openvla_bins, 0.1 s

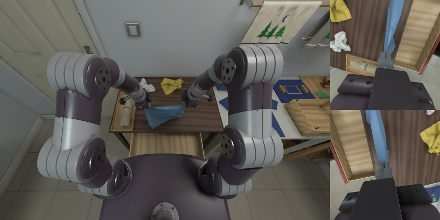R 109 -26 744, -23 38 89, -4 -92 39, 2. L -95 -21 739, 21 35 91, 5 93 -37, 2. Base. Head 0 57. Camera 1630, 0 -54 -84

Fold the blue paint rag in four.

128 127 119 131 130 130 0 128 125 120 131 129 130 1 128 128 128 128 128
